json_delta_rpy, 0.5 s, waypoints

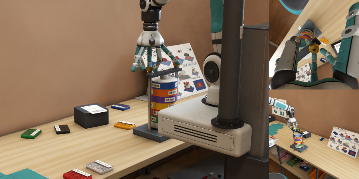R 468 -116 293, 0 0 -100, 98 -19 0, 38, tips 0 -27 146, 111 -36 131, 16 22 147, -16 22 147, -112 -36 130. Base. Camera -641 1217 646, 65 -72 -25, -75 -67 0

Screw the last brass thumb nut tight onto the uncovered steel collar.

{"arm": {"position": {"x": -0.5, "y": 0.5, "z": 0.2}, "rotation": {"roll": 0.0, "pitch": 0.0, "yaw": 59.5}, "index": {"index_x": 1.5, "index_y": -0.5, "index_z": -1.6}, "middle": {"middle_x": 0.1, "middle_y": 0.4, "middle_z": 0.1}, "ring": {"ring_x": -0.2, "ring_y": 0.1, "ring_z": 0.1}, "little": {"little_x": 0.4, "little_y": 0.0, "little_z": 0.3}}, "base": {"forward": 0.0, "left": -0.2, "turn_left": 0.0}}
